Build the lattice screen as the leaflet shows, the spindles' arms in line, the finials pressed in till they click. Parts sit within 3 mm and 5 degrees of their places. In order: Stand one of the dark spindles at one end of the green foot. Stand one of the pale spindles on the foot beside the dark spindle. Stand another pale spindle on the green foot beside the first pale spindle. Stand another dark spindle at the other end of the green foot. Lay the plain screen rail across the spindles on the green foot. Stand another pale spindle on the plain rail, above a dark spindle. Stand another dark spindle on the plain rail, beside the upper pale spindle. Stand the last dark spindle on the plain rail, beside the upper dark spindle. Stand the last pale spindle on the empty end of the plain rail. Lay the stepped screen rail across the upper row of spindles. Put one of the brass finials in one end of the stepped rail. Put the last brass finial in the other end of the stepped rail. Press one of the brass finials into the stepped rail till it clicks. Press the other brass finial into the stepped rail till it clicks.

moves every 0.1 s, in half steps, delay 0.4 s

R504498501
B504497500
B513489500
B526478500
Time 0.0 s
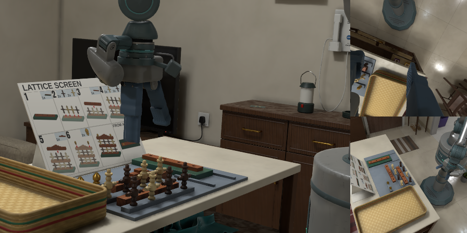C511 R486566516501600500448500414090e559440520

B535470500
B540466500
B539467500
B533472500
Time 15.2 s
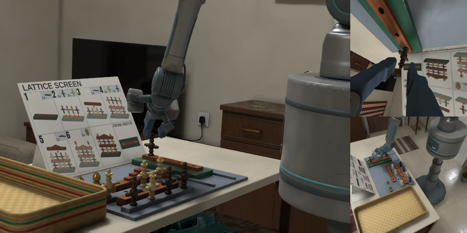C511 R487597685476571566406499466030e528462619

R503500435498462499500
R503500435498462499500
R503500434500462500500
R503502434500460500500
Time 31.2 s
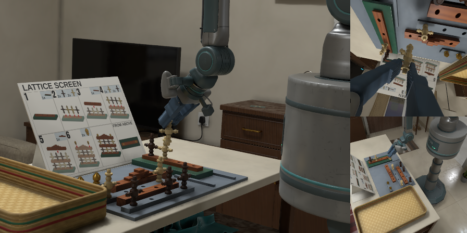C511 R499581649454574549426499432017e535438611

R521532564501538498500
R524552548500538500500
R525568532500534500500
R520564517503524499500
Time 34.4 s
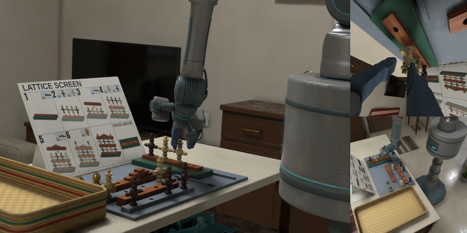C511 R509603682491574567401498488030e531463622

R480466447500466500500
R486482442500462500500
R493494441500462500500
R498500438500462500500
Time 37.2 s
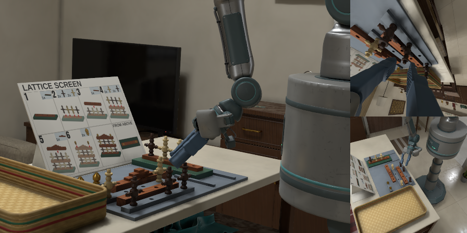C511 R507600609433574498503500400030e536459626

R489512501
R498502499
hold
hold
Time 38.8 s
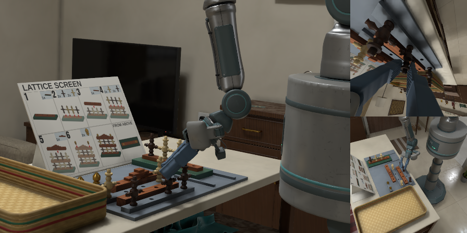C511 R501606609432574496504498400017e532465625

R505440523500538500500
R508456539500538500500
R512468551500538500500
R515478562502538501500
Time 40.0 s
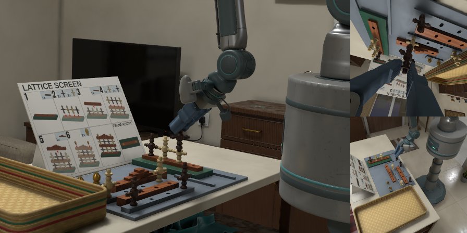C511 R507582635446574540439498421017e536440614

R521496570501538498500
R523502565502538501500
R522512560502538501500
R523524552501538498500
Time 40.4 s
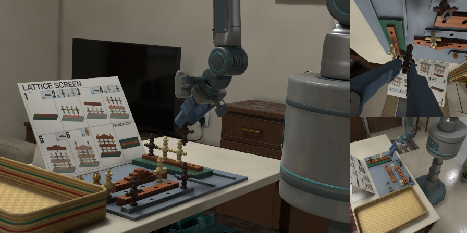C511 R511581652460574554419498442017e538438614

R521534543501538498500
R523548531500536500500
R522558522500534500500
R516556514501524498500
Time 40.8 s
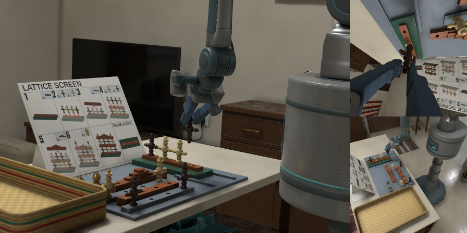C511 R515583666476574563406498467017e539439616

R510542508503514499500
R506522502502508501500
hold
hold
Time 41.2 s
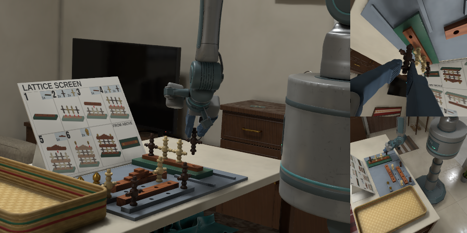C511 R520594673493574567400499492017e534450619

hold
hold
hold
R499496496
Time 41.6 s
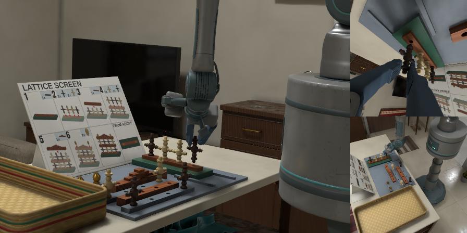C511 R521598674497573568400499497017e532456620

hold
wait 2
R503508497500498500500
R504518495500496500500
R503522497
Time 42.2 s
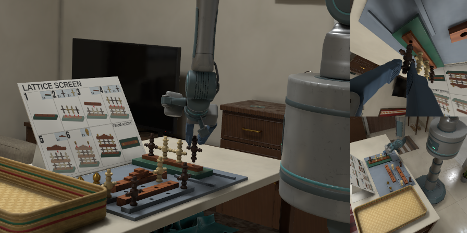C511 R520598673497574568400499497017e532456620

R503520499500498500500
R503512499
hold
hold
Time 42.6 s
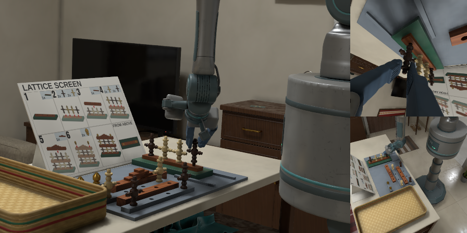C511 R521601673496574568400499495017e531458621

R501498496500500500518
hold
hold
hold
R501498498
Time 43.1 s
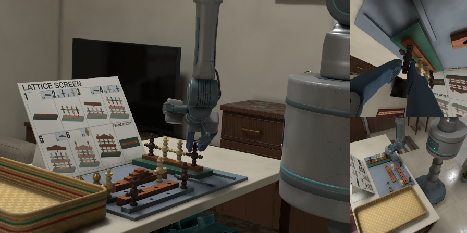C511 R521603673495574568400499494017e531461622

hold
R499498497
R497496497
R496484492
R496462482
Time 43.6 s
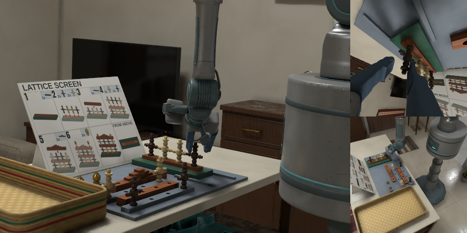C511 R521604673495574567400499494035e531461622

R491436470
R484414461500502500500
R472422444498508499500
R458458423496520501500
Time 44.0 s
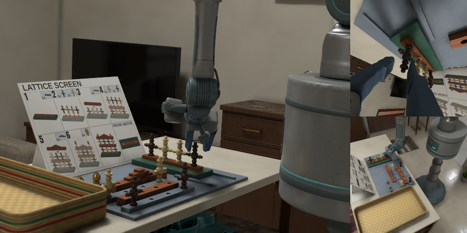C511 R520602672495574567400499494035e531460621

R451500408496530501500
R450532405496534501500
R455548407496536501500
R459552408496536501500
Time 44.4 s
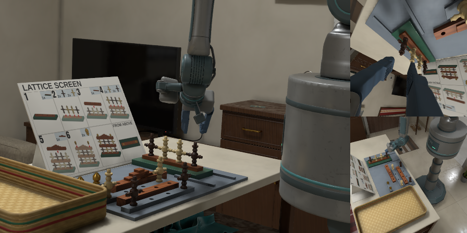C511 R515587663498574567400499499035e530445611

R459552408493536502500
R459552408493536502500
R460552413493536502500
R461550415493534502500
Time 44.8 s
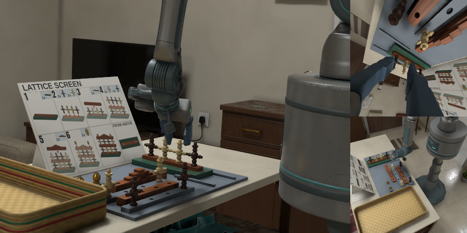C511 R505594643514576563403498524035e517450595

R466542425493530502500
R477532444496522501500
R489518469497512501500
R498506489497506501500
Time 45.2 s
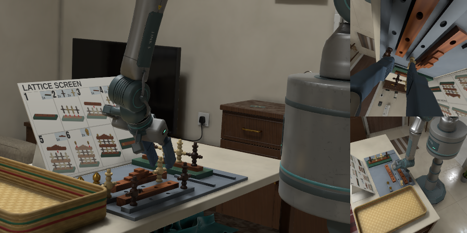C511 R495605624529579555413499548035e507462581

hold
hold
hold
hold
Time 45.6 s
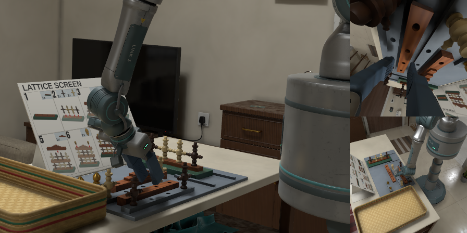C511 R490612614536580548420500560035e503471574

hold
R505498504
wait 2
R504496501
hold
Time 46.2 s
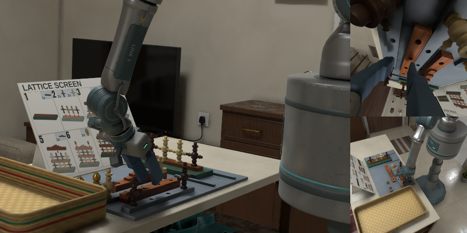C511 R490612614536580548420500561035e503471574

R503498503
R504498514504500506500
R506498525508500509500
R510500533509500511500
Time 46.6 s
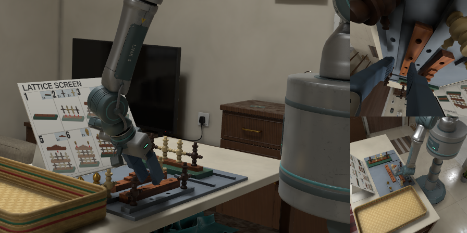C511 R490612614536580548420500561035e503471575

R511504535509500511500
R511516531508500509500
R509524522506500506500
R506524513
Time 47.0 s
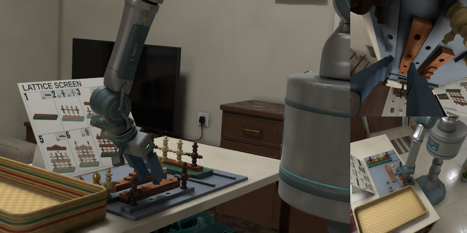C511 R491612617534580550420496561035e503471576

R504518506
hold
R504500501
hold
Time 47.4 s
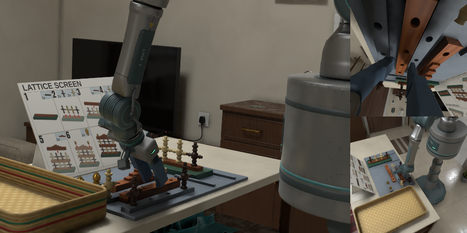C511 R492615623529579554421488560035e504473579

hold
R503498499500500500465
hold
hold
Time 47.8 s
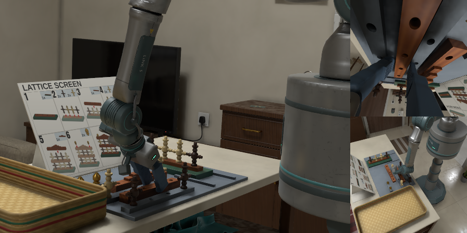C511 R493618624528579555421487560035e503476580

hold
R502494501
R504478499
R507456498
R513428494
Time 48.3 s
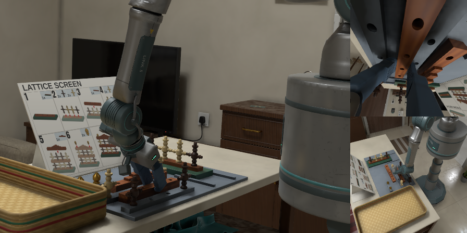C511 R493618624529579555421487560029e503476580

R516406491500498500500
R511398493500488500500
R506402500501474498500
R503418509501466498500
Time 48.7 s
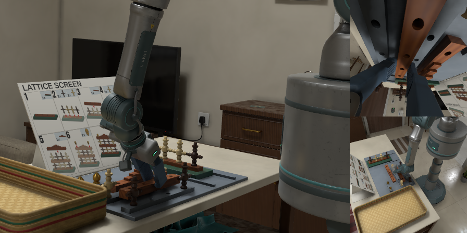C511 R493614624528579555421487560028e504472580

R503434522500464500500
R502450539500464500500
R504460552500464500500
R505468561500464500500
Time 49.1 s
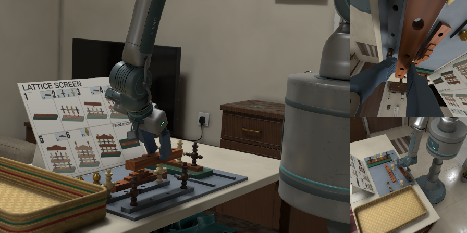C511 R495594623522579557415487552028e509452577

R507472566502462501500
R506476570502462501500
R505480571500462500500
R505480573500462500500
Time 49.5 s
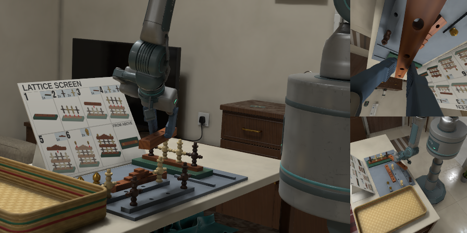C511 R495582630506579561405487527028e517440581

R507480574499462502500
R505478571499462502500
R505480571502462501500
R506482570502462501500
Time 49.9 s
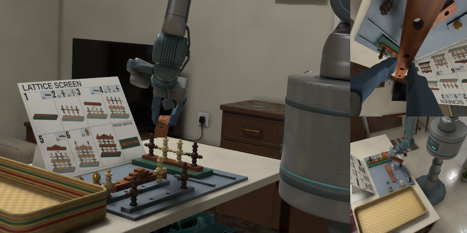C511 R495578645489579560401487499028e525435593

R505486565499462502500
R507492561500462500500
R509502556502462501500
R511516548502462501500
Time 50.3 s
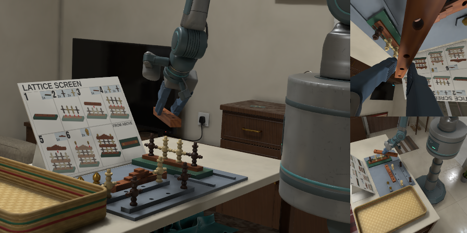C511 R496574660473579555405487472028e536432606

R514530539500462500500
R514546528500464500500
R514556520500466500500
R512554508500474500500
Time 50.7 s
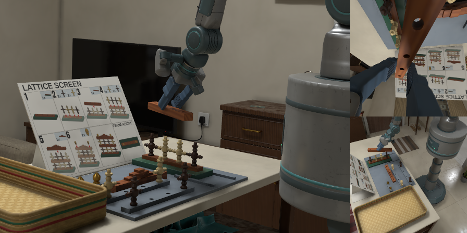C511 R498573675458579545416486447028e547433618

R508542503502484501500
R504522499
R501504498500498500500
hold
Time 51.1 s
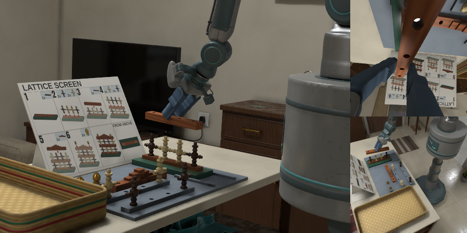C511 R501583682448579532433486427028e553443630

hold
R498504493
R497512491497498501500
hold
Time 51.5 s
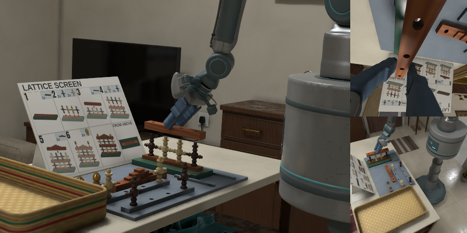C511 R502590683446579528439486422028e554449634

hold
hold
hold
hold
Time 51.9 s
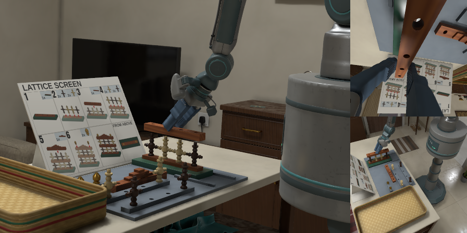C511 R501591682445579527439485422028e554450635

hold
R499498496
R498498493
hold
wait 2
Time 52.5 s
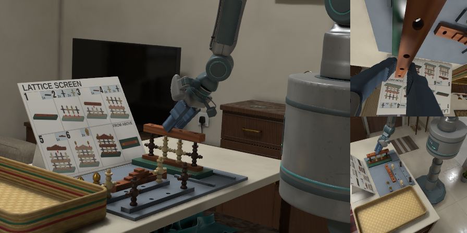C511 R501591682445579527440484422028e554451635

R503498499
R502500501502500501500
R502504501
R503510499
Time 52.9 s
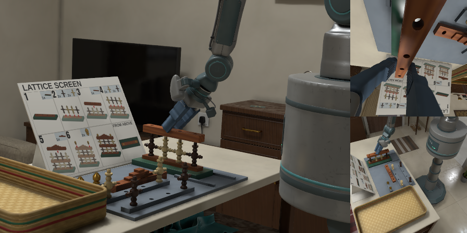C511 R501592682445579527440484422028e553451635

R501512498
R501512496
hold
R501500496
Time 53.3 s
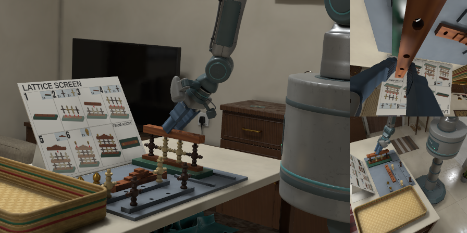C511 R501593682445579527440485422028e553452635

hold
hold
R501498498500500500511
hold
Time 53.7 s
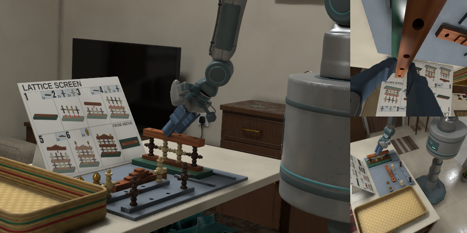C511 R501595682445579527440485422028e553454636

hold
hold
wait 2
R500496494
R498496493
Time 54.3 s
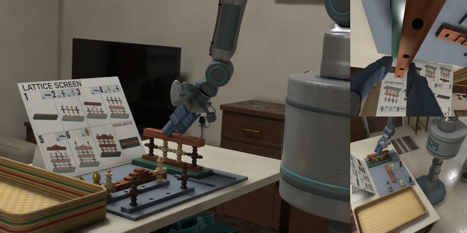C511 R501595682445579527440485422040e553454636

R499486489
R505468485
R503454472504492501500
R491452453506480502500
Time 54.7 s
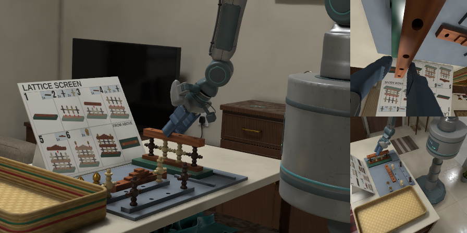C511 R501595682445579527440485422040e553454636

R484468435508472503500
R488494424509468503500
R496516417509466503500
R502528414509466505500
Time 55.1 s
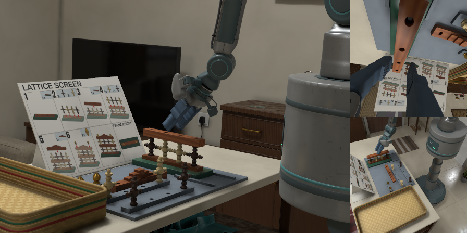C511 R501589678443578526443486419040e554449634

R504532413509466505500
R504532413509466503500
R505532415508468503500
R506530420507470504500
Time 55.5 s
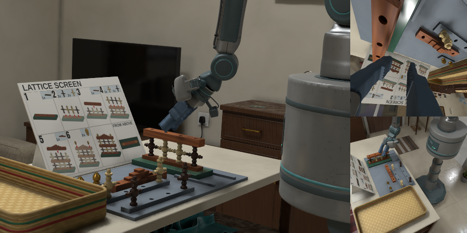C511 R499588662437575517464491407040e552446631

R505526430507474504500
R503518448506480502500
R503510467502488501500
hold
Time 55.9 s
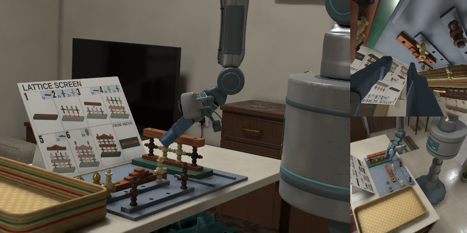C511 R499596644432573506487496401040e549453632

hold
hold
R501498498
R494508498500500500490
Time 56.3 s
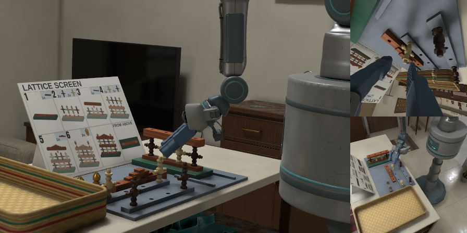C511 R500600635430572500500500400040e546458633

R482526496
R475536498
R474532502
R483520501
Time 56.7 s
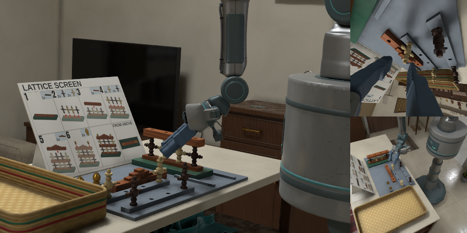C511 R500600635430572500500499400040e546458633

R494508498
hold
hold
R501496498500500500470
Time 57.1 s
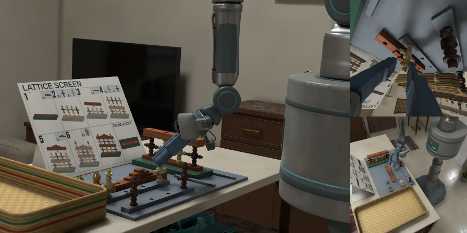C511 R495607636430572499500499400030e542465633

hold
hold
hold
hold
hold
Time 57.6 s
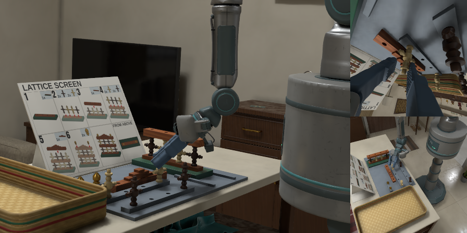C511 R494608636430572499500499400030e542466633

R501486496
R501466496
R501442498500508500500
R500422500500522500500
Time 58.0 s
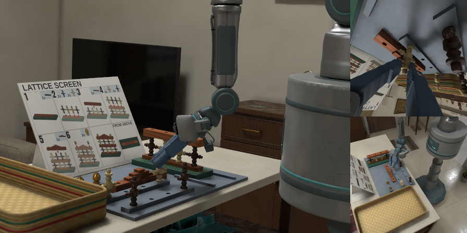C511 R494608636430572499500499400016e542466633

R498416506500532500500
R497424516500536500500
R494438532500538500500
R488446547502538501500
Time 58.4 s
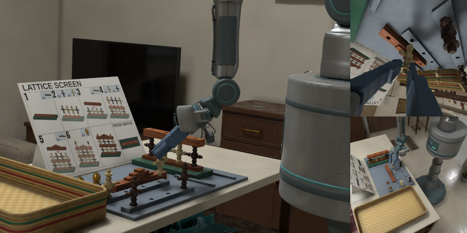C511 R495599636430572503495499400016e542459631

R485452556502538501500
R485456563500538500500
R486460567500538500500
R485462569503538499500
